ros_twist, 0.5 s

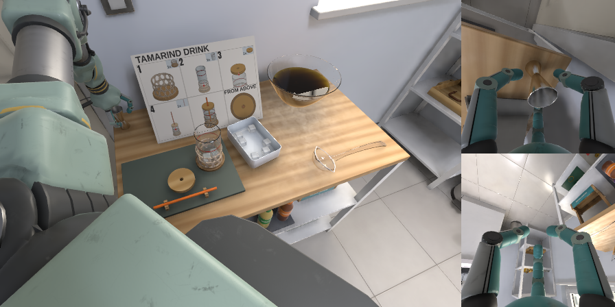R 449 -346 200, 42 -4 -91, 54 82 21, 34, tips 0 -25 146, 21 12 147, -22 13 147. L 355 738 62, 16 17 -97, -25 96 12, 58, tips 0 37 147, 32 -18 147, -32 -18 147. Base. Head 35 52. Camera 86 44 632, 50 35 -79, 57 -82 0

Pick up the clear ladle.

right_twist: {linear: {x: 0.000, y: 0.000, z: 0.000}, angular: {x: 0.00, y: 0.00, z: 0.00}}
right_gripper: {position: 0.034}
right_thumb: {thumb_x: 0.000, thumb_y: 0.000, thumb_z: 0.000}
right_index: {index_x: 0.000, index_y: 0.000, index_z: 0.000}
right_middle: {middle_x: 0.000, middle_y: 0.000, middle_z: 0.000}
left_twist: {linear: {x: -0.016, y: -0.063, z: 0.103}, angular: {x: -0.04, y: -0.05, z: 0.03}}
left_gripper: {position: 0.089}
left_thumb: {thumb_x: 0.000, thumb_y: 0.036, thumb_z: 0.000}
left_index: {index_x: 0.030, index_y: -0.017, index_z: 0.000}
left_middle: {middle_x: -0.032, middle_y: -0.018, middle_z: 0.000}
cmd_vel: {linear: {x: 0.000, y: 0.000}, angular: {z: 0.000}}
head: {pan: 0.00, tilt: 0.00}
